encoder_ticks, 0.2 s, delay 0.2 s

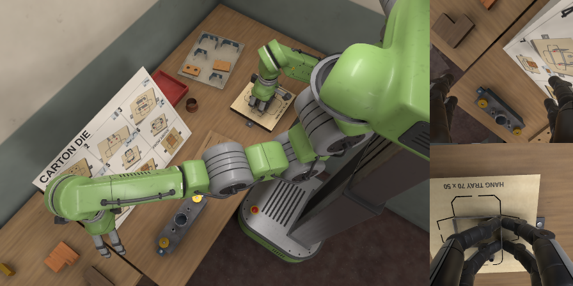R joints -38 -27 38 107 105 165 54, 301 -19 40, 0 2 -100, 1 100 2, 0, tips 19 -7 146, 18 7 146, -18 8 146, -18 -7 146. L joints 50 10 78 21 125 142 -150, 401 581 164, 0 0 -100, 71 -71 0, 126, tips 18 74 147, 18 -74 147, -18 -74 147, -18 74 147. Torso joints 795. Base. Camera 95 561 979, 25 -35 -90, -82 -57 0
1611,1746,2485,3268,3247,3925,2665,0,19,-7,146,18,7,146,-18,8,146,-18,-7,146,2617,2165,2938,2289,3466,3661,339,126,18,74,147,18,-74,147,-18,-74,147,-18,74,147,795,0,0,2048

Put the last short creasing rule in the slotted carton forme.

1611,1746,2485,3269,3247,3925,2665,10,19,-13,146,18,14,146,-18,14,146,-18,-14,146,2617,2165,2938,2290,3466,3661,339,126,18,74,147,18,-74,147,-18,-74,147,-18,74,147,795,0,0,2048
